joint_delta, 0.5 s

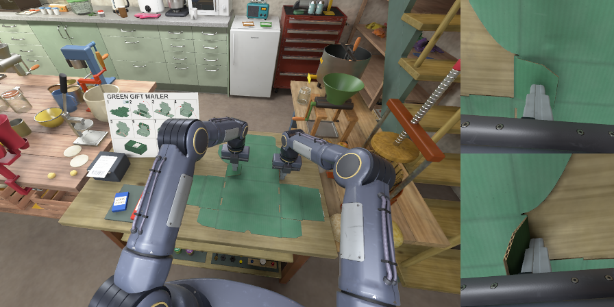R joints -4 72 9 53 -33 62 21, 634 -101 13, 0 0 -100, 6 -100 0, 0. L joints -12 67 -8 59 -15 59 20, 622 109 39, 0 0 -100, 6 -100 0, 0. Torso joints 526. Base. Head 11 47. Camera 53 15 740, 67 14 -73, 20 -98 0

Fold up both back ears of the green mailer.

R505486504516496499501500 L555465495556494459450501 B500500500
